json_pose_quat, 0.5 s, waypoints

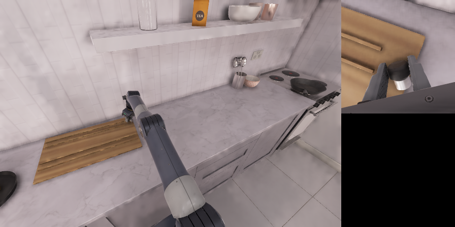R 822 30 38, 30 21 -93, 56 -83 -1, 32. Base. Camera 19 114 701, 69 -36 -63, -46 -89 0
{"arm": {"position": [0.822, 0.030, 0.038], "rotation": [0.059, -0.940, -0.285, -0.178], "gripper": 0.032}, "base": [0.000, 0.000, 0.000]}

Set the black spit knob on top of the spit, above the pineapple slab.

{"arm": {"position": [0.752, 0.047, 0.163], "rotation": [0.200, -0.846, -0.334, -0.364], "gripper": 0.029}}
